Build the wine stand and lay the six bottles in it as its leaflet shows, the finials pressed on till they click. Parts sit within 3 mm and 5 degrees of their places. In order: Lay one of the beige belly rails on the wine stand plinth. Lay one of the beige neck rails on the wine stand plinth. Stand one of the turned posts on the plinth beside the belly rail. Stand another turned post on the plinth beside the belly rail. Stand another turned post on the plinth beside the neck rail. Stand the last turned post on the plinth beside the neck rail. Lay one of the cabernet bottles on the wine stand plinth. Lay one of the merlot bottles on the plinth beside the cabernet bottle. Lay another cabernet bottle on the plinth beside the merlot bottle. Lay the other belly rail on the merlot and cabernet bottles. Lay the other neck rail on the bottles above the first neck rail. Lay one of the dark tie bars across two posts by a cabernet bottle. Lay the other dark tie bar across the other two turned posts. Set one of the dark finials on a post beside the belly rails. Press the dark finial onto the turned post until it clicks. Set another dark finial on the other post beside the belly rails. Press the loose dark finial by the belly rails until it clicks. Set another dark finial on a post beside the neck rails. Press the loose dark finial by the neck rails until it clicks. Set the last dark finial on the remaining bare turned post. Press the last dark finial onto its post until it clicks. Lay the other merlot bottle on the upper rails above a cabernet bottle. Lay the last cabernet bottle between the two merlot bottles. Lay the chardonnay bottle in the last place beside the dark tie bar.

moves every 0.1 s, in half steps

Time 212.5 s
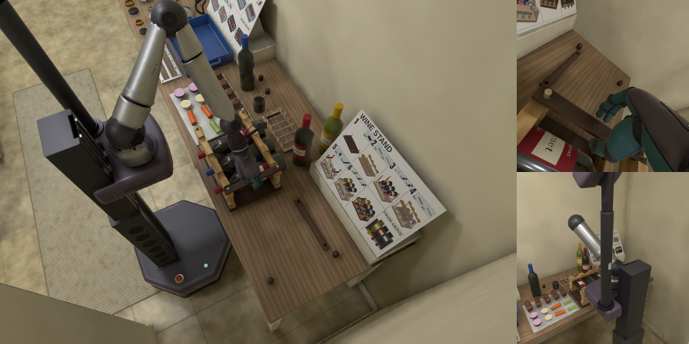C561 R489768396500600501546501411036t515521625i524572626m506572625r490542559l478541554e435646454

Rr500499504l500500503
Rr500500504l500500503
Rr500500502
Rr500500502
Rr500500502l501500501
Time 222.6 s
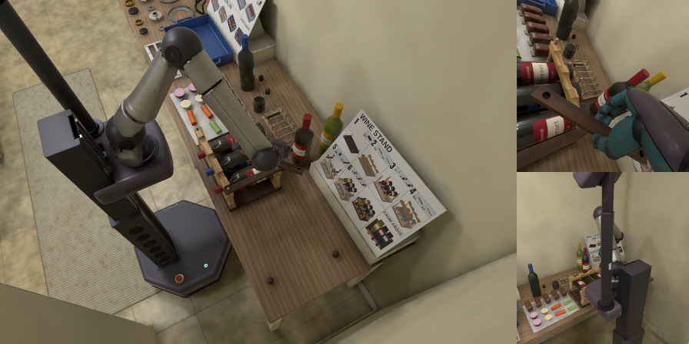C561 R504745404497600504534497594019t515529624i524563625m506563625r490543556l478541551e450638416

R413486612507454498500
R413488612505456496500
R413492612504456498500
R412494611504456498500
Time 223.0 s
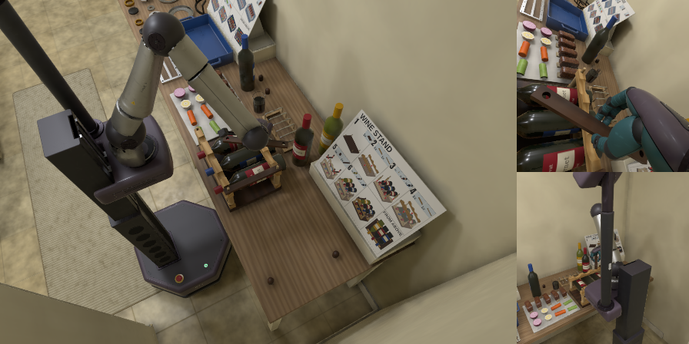C561 R490744423498600506509494599019t515529624i524563625m506563625r490543556l478541551e440632421

R410498610502456497500
R408502609501456498500
R408508606500458497500
R408514606497458498500
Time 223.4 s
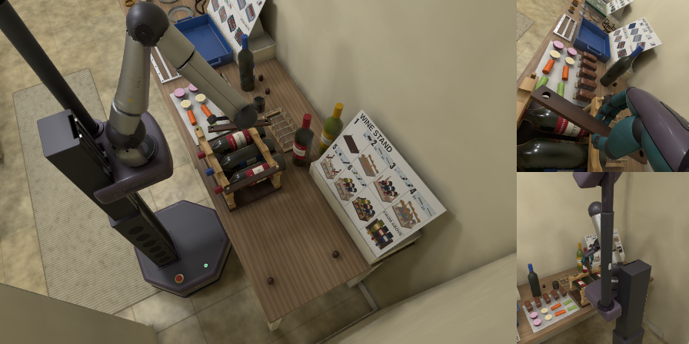C561 R476744442498600506485494599019t515529624i524563625m506563625r490543556l478541551e431628425

R407524603495460496500
R407530600494460495500
R409542594492462497500
R417550583492466497500
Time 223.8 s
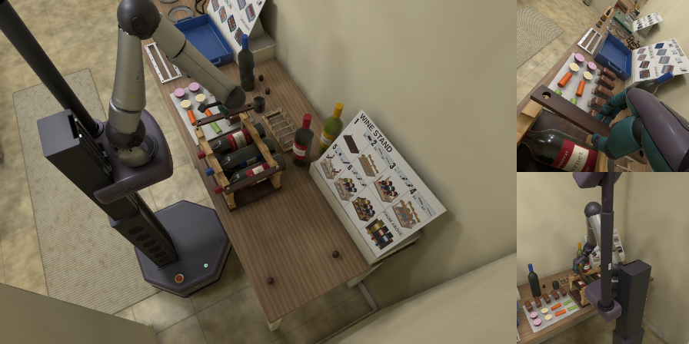C561 R461750458499600501463499593019t515529624i524563625m506563625r490543556l478541551e425627430

R440556558496476499500
R465552531498486499500
R486536509
R494518501
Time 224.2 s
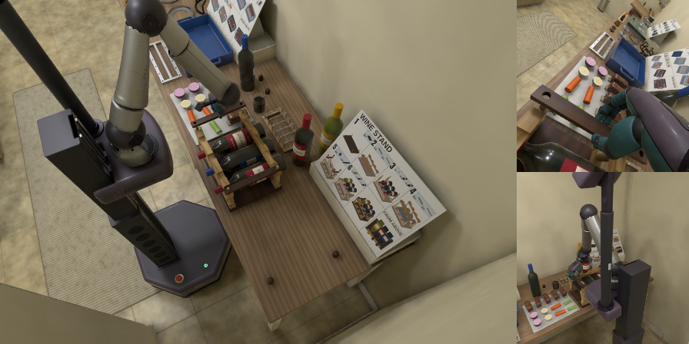C561 R455758464500600499455500589019t515529624i524563625m506563625r490543556l478541551e427630436

hold
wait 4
R501500496
hold
hold
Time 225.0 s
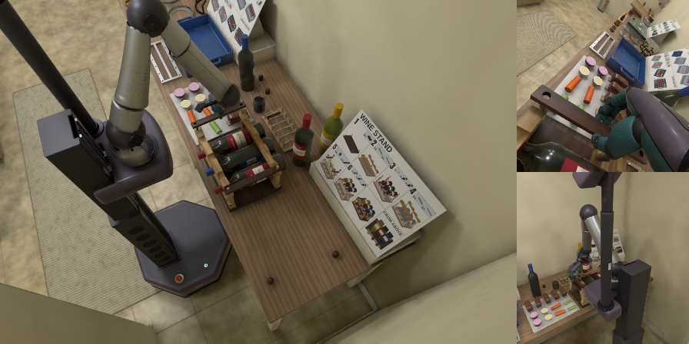C561 R455759464500600500455500589019t515529624i524563625m506563625r490543556l478541551e428631437

hold
R501506498
R503514500499502502500
R503518500
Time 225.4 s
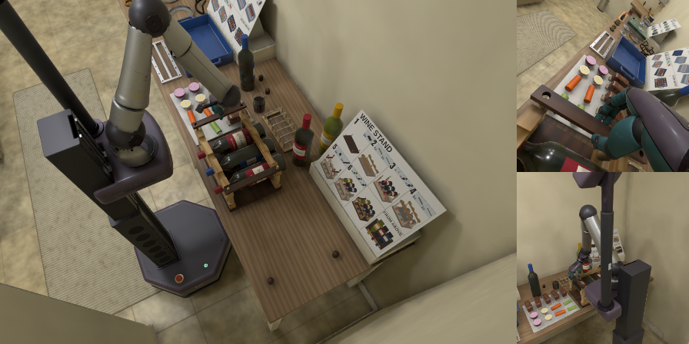C561 R455760464499600499455500589019t515529624i524563625m506563625r490543556l478541551e429631437

R503518500500502503500
R501516498
R500514497
R500510497
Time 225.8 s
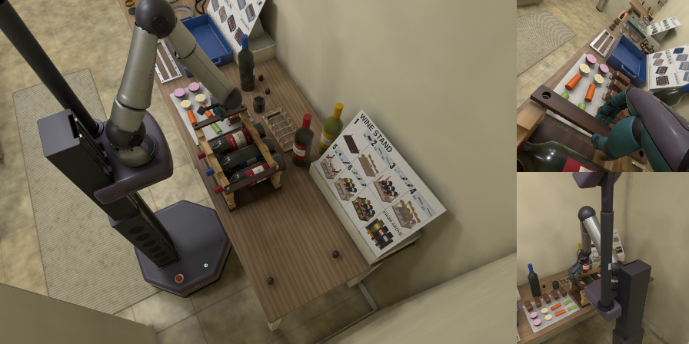C561 R456763464498600500456500590019t515529624i524563625m506563625r490543556l478541551e432633439

R500508497
hold
hold
hold
R497500498
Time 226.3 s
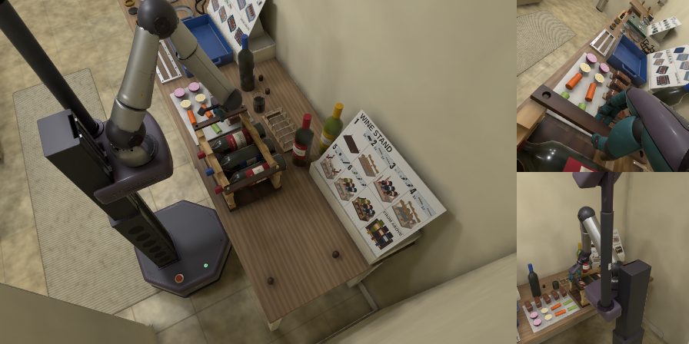C561 R456764464498600500456500590019t515529624i524563625m506563625r490543556l478541551e433634439

hold
hold
R500510497t503518495i498489497
R497520498
R498524496
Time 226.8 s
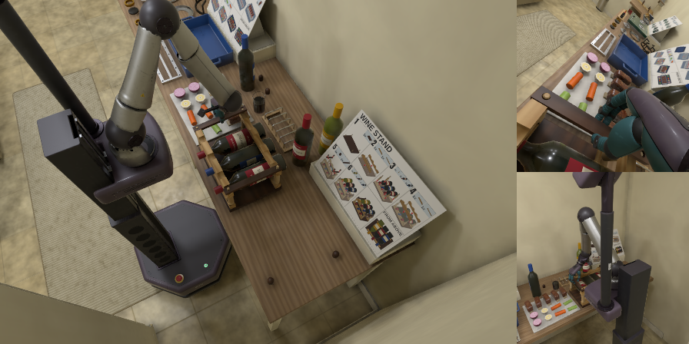C561 R455766464498600500456500590019t515529624i523563626m506563625r490543556l478541551e434635440

R498522499
R500514497
hold
hold
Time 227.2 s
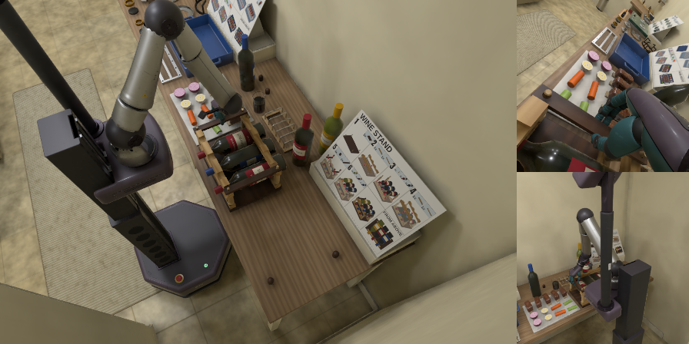C561 R455769464498600500456500590019t515529624i523563626m506563625r490543556l478541551e436637441

hold
Rt502514496i499492497m500495498
Rt501505499i500497499m500498499
Rt500499500i500501500m500501500
Rt500497500i500503500m500503500
Rt500495500i499505500m500505500
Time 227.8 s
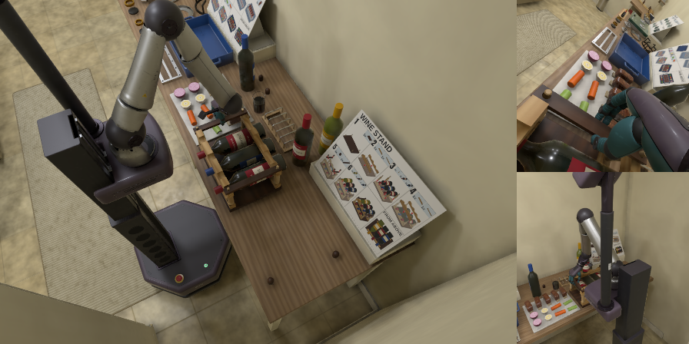C561 R455769464498600500456500590023t515527624i523565626m506565625r490543556l478541551e436637441

Rt500492500i500509500m500508500r500498504l500499504
Rt500496500i501507500m500506500r500499504l500499503
Ri501503500r500498507l501498506
Rl501500503
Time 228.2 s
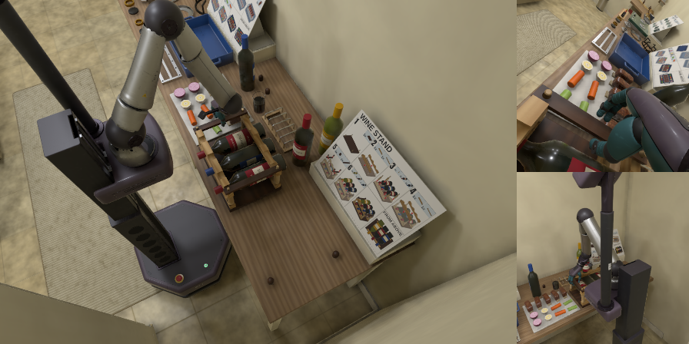C561 R455769464498600500456500590036t515521624i524573626m506572625r490541561l478540555e436637441

Rr500501503l500501503
Rr500500502l500500502
Rr500500502
hold
Rr500500501l501500501
hold
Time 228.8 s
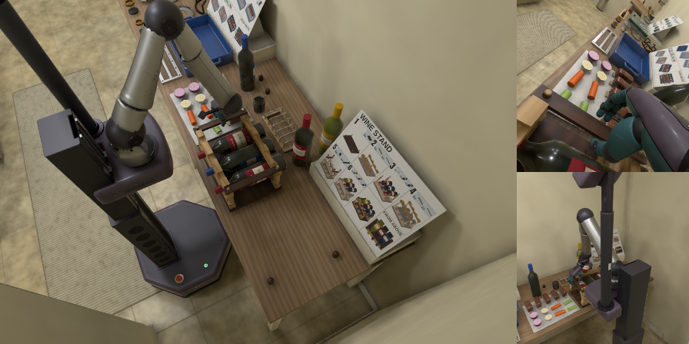C561 R455769464498600500456500590036t515521624i524572626m506572625r490541566l479540559e436637441

R498490499t500497500i500503499m500503500
R498472499l500499500
R502450501
R506430509501502498500i500501500
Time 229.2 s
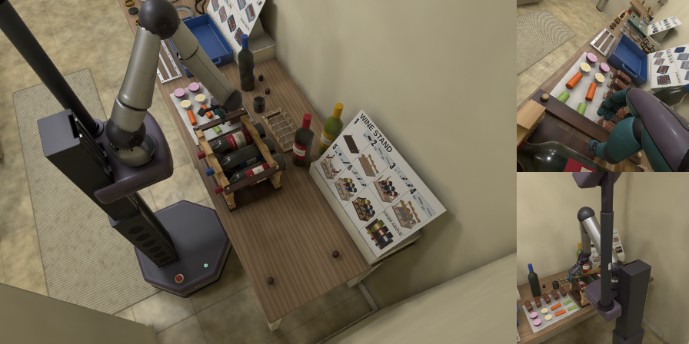C561 R456764465499600500456500590042t515519624i524575625m506575625r490540566l478539559e433635440

R523428529501510498500
R546436559502518497500
R569456585502526497500
R580474601502528497500
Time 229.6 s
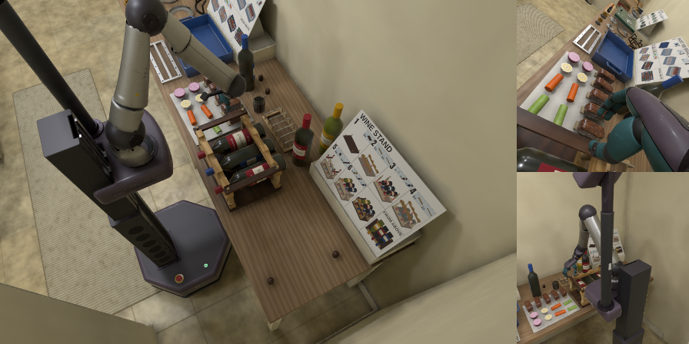C561 R464754475500600500465500594042t515518624i524575625m506575625r490540566l478539559e427631438

R583492607503528500500
R584508608503528500500
R583522607502526501500
R580534608502524501500
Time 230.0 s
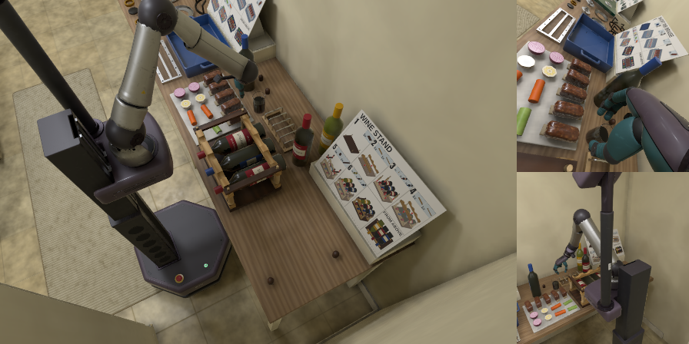C561 R478756493500600501480499598042t515518624i524575625m506575625r490540566l478539559e431637446

R577542608502524501500
R573550607502522501500
R570554608500522500500
R567558608501522498500
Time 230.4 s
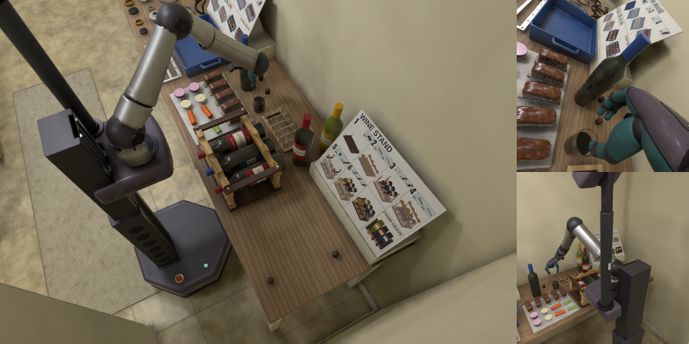C561 R490764511498600500493499600042t515518624i524575625m506575625r490540566l478539559e437650457

R563560608500522497500
R561566606500522497500
R556574600500520497500
R552584592500518497500
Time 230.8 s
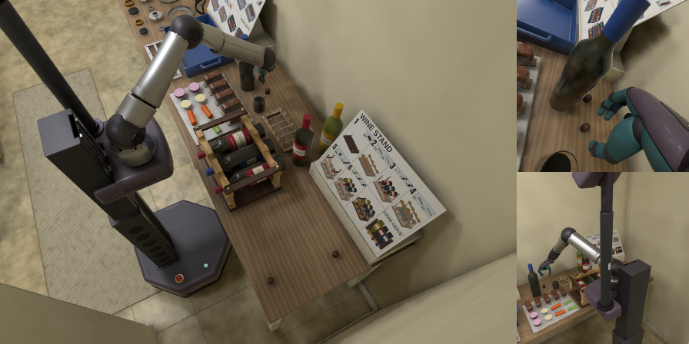C561 R500775529499600499505501600042t515518624i524575625m506575625r490540566l478539559e441667467

R540586574500514497500
R527578547501510498500
R512558524
R505534506
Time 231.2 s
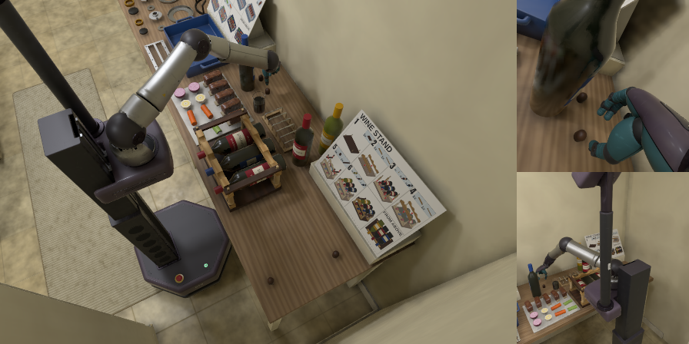C561 R505787538499600499510501600042t515518624i524575625m506575625r490540566l478539559e444683472

R503514500501502498500
R500504497
hold
hold
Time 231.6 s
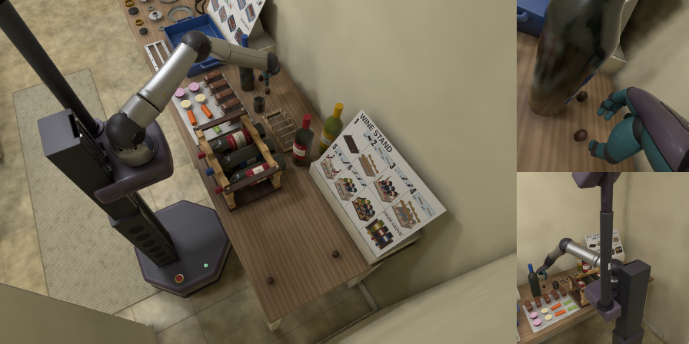C561 R505788538500600499511501599042t515518624i524575625m506575625r490540566l478539559e445685472

R500518497501500498500
R501542496
R499570494
R499584494
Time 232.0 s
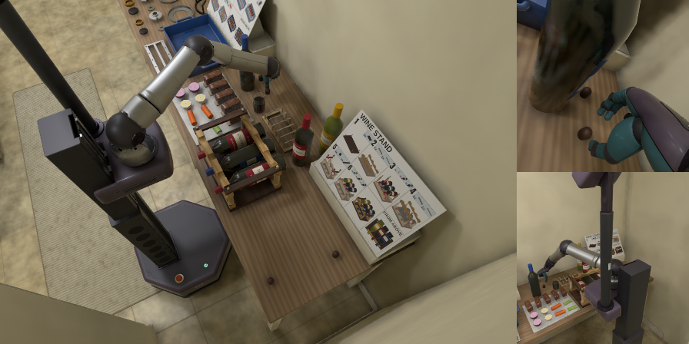C561 R505796538500600500511500599042t515518624i524575625m506575625r490540566l478539559e446689472

R498576496e520564497
R500558497e518550493
R501534496e514534495
hold
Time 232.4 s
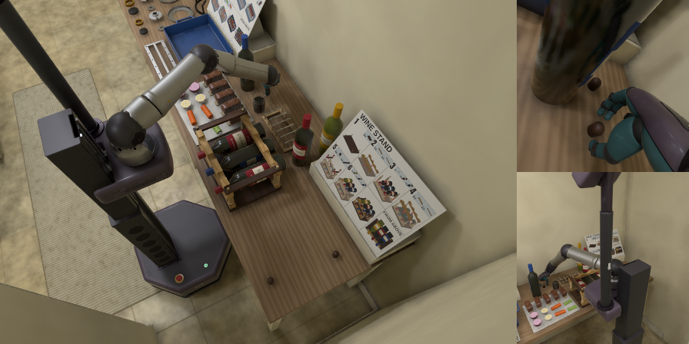C561 R505805537500600500511500599042t515518624i524575625m506575625r490540566l478539559e448697472

hold
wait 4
R497496498
hold
hold
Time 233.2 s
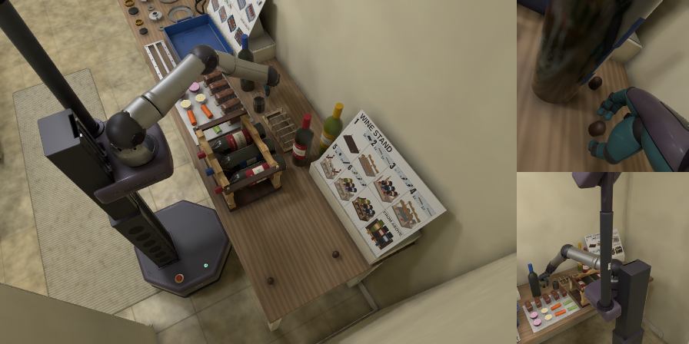C561 R505806537500600500510500599042t515518624i524575625m506575625r490540566l478539559e449698472

hold
Rt500505500i500496500m500496500
hold
Rt500505500i500496500m500496500
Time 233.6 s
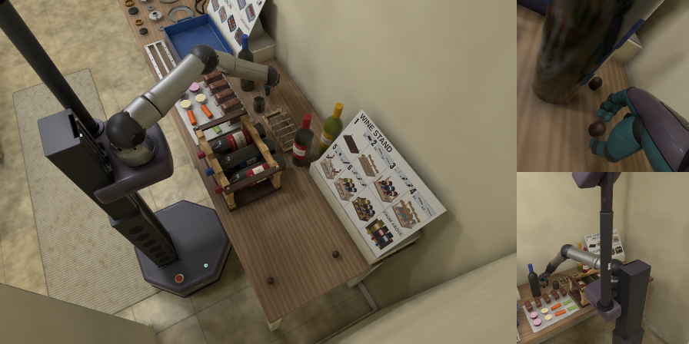C561 R505806537500600500511500599034t515523624i524572625m506572625r490540566l478539559e449698472

Rt500504500i500496500m500496500
Rt500504500m500496500
Rt500504500i500497500m500496500
Rt500504500i500496500m500496500
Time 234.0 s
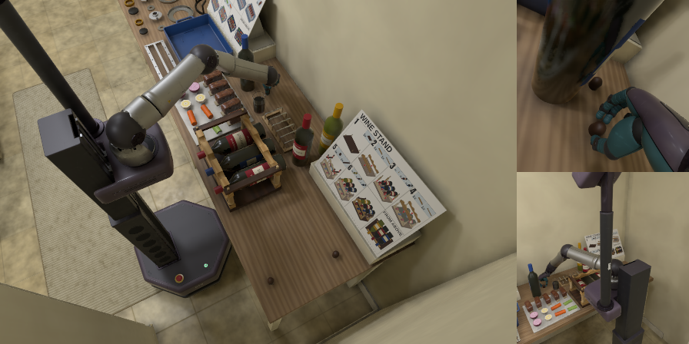C561 R505806537500600500511500599025t515527624i524568625m506567625r490540566l478539559e449698472

Rt500504500m500496500
Rt500504500i500496500m500496500
Rt500504500i500496500m500496500
Rt500499500i500501500m500498500
Rt500505498i500499499
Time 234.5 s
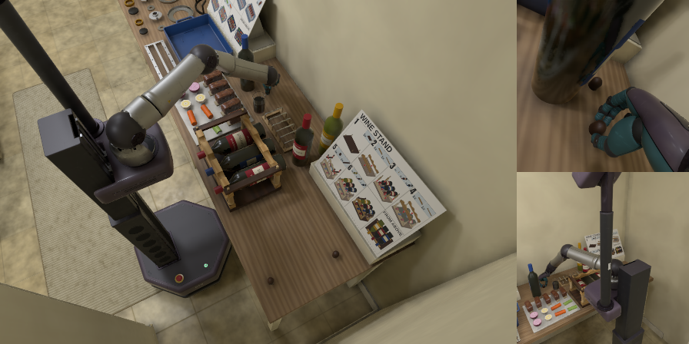C561 R505806538500600500511500599019t515529625i524564625m506563625r490540566l478539559e449698472

Rt501511497i499496499m500497498r500500497l501501498
hold
Rm500496498r500500497l501501497
Rr500500497
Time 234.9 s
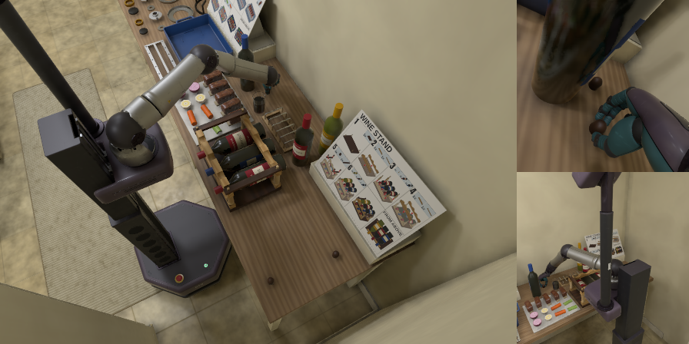C561 R505806537500600500511500599017t515532624i523565625m506563625r490541563l479540557e449698472

Rl500500498
Ri499495498m500495498r500500497l500500498
Rl500500498
Rt500510497r500501497l500501498
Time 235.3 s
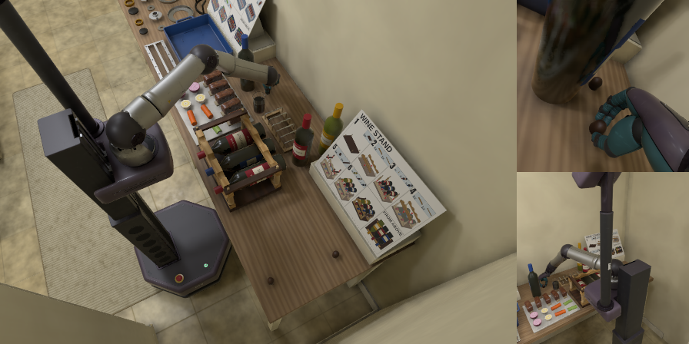C561 R505806537500600500511500599017t515531624i523564625m506563625r490540559l479540554e449698472

Ri500495499l500501498
R500488497r500501498l500501498
R500474497m500495498r500501498
R500454497t501511497l500501499
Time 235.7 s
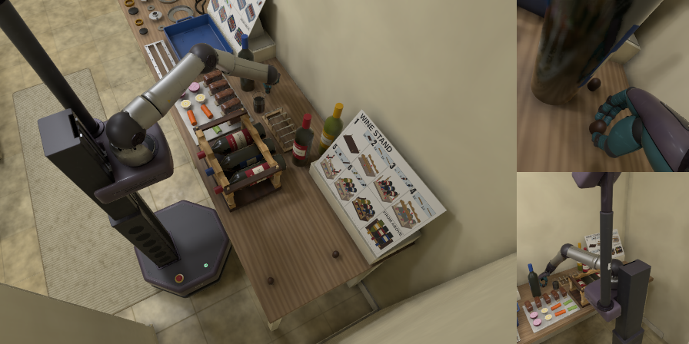C561 R505804537500600500511500599017t515532624i524564625m506563625r490542557l478541552e448696472

R498438496r500501499
R499418492i499494498m500494498
R500400480502498501500
R497386463t501512496
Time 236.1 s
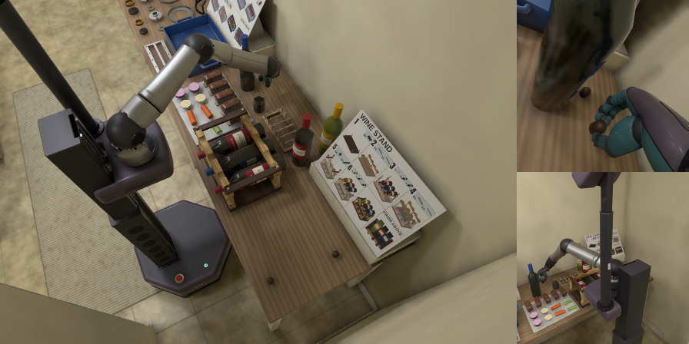C561 R505790536501600500510500599017t515532624i524564625m506563625r490542556l478542551e446686472

R490380446503496502500
R481384431t501513496
R473392418e475382457
R464398410500498500500e469384450
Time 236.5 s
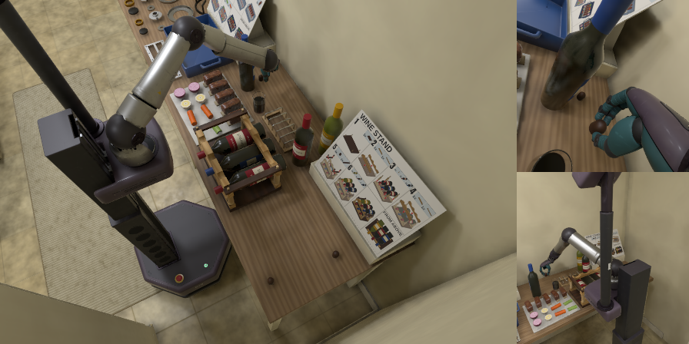C561 R502772525500600502509498600017t515532624i524564625m506563625r490542556l478542551e443667466

R458404405498498499500e463388446
R453412401
R448418398
R447428392497498500500
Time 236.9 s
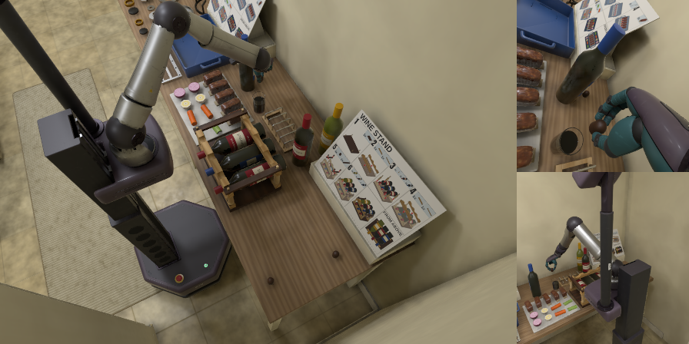C561 R495757510501600502508498600017t515532624i524564625m506563625r490542556l478542551e436649457

R445438386
R443454382497498500500
R441474378
R441496378499498502500
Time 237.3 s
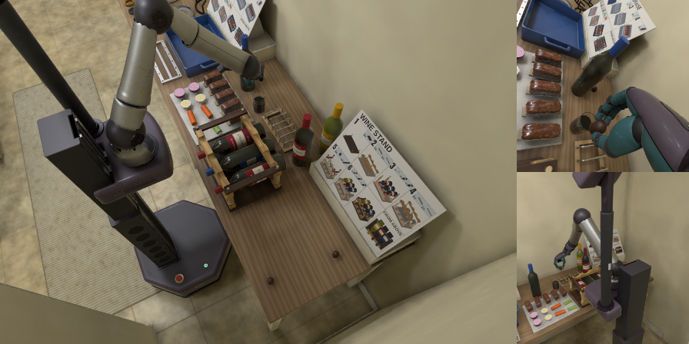C561 R485750491501600501507499600017t515532624i524564625m506563625r490542556l478542551e429636446

R443516382
R453534401
R469544438499498502500
R484540468
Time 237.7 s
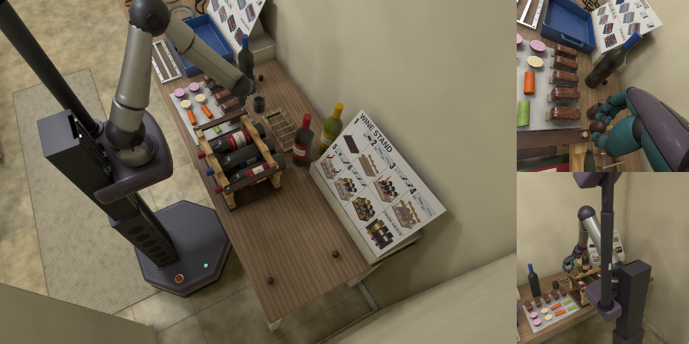C561 R478755476501600501507499600017t515532624i524564625m506563625r490542556l478542551e429632439

R494526488
R496512495499500502500
R498502496
hold
hold
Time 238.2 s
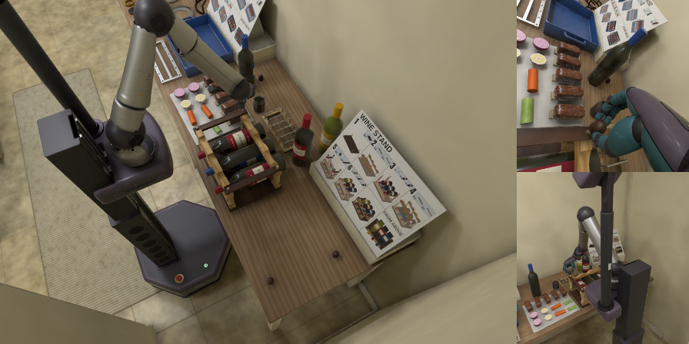C561 R478758475500600500506500600017t515532624i524564625m506563625r490542556l478542551e431634440

R499508494501500498500
R498514493500500497500t502512497
R498520493
R499518494500500497500
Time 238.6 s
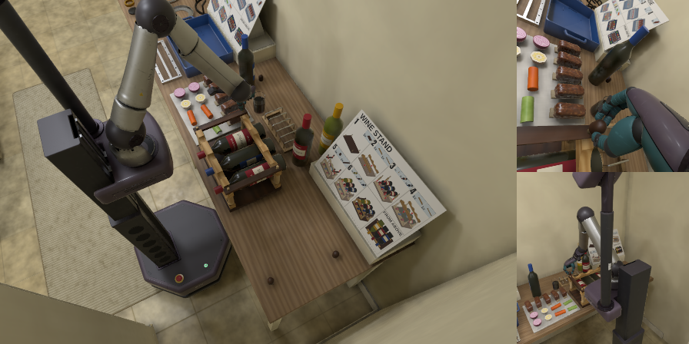C561 R478760475501600500506500600017t516532624i524564625m506563625r490542556l478542551e432634441

R501516496
R500512497
R500508497
hold
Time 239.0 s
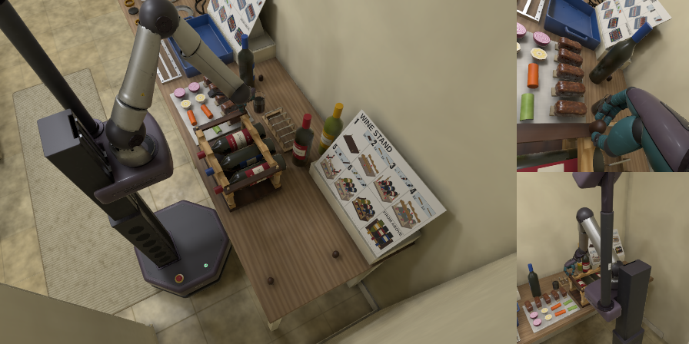C561 R478762475502600500506500600017t516532624i524564625m506563625r490542556l478542551e433636442

hold
hold
R497502498t501509497i499495499m500495498
R497506498t500503499i500498499m500498499
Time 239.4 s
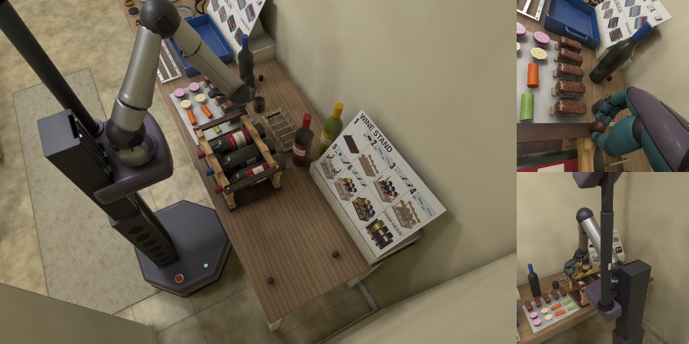C561 R478763475502600500506500600017t516531624i524564625m507563625r490542556l478542551e433636442

Rt500499500i500501500m500501500
R500502497t500497500i500503500m500503500
Rt500495500i500505500m500505500
R500494497t500494500i500506500m500506500r500500503l501498502
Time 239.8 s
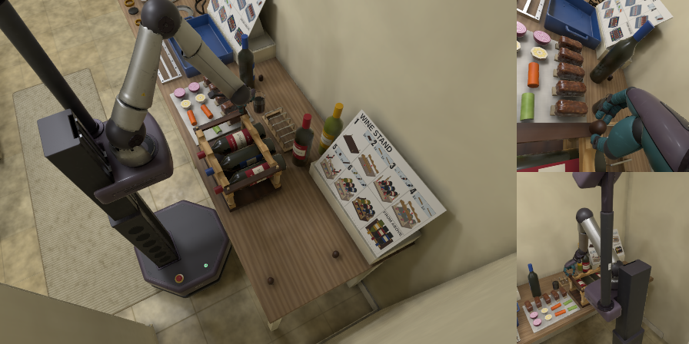C561 R478763475502600500506500600026t516527624i524568625m507567625r490542556l478542551e434636442

R500478497i500502500r500499504l500499503
R500462493t499498500r500498507l500498505
R505458479500500503500
R510468465r500501503l500500502
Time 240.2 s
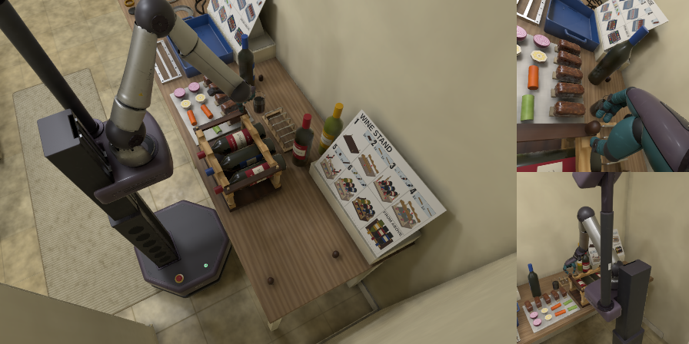C561 R478758473501600500506500600031t515524624i524569625m507570625r490540563l478539556e431634440

R509486467500500503500r500500502l501500502
R505500479r500500502
R501512491i500500501l500500502
R501516496l500500502
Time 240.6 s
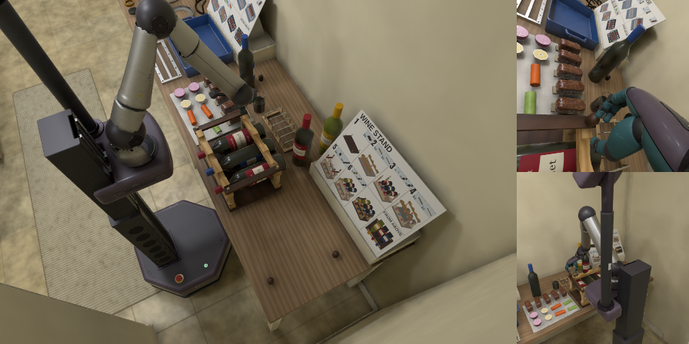C561 R480758470500600500506500600031t515524624i524570625m507570625r490541565l478540559e432634439

R500518497
R498520496r500499501
Ri499501500
hold
